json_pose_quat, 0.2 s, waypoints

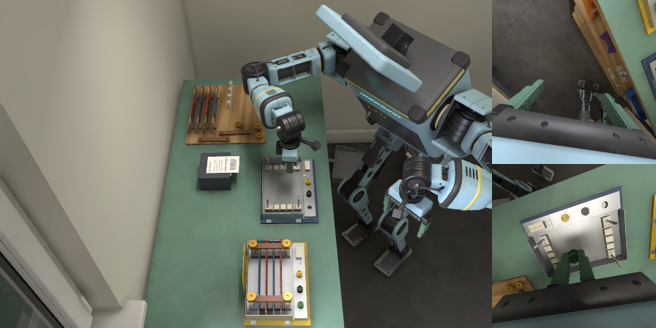R 485 -98 124, 0 -2 -100, 72 70 -1, 16. L 430 317 201, -1 0 -100, 0 -100 0, 110. Base. Camera 1243 714 1445, -38 -53 -76, -76 64 -7
{"right": {"position": [0.485, -0.098, 0.124], "rotation": [0.003, 0.390, 0.921, -0.007], "gripper": 0.016}, "left": {"position": [0.430, 0.317, 0.201], "rotation": [0.002, 1.000, 0.001, -0.004], "gripper": 0.110}, "base": [0.000, 0.000, 0.000]}

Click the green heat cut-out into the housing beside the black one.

{"right": {"position": [0.493, -0.045, 0.125], "rotation": [0.002, 0.349, 0.937, -0.001], "gripper": 0.000}, "left": {"position": [0.429, 0.317, 0.202], "rotation": [0.003, 1.000, 0.001, -0.003]}}
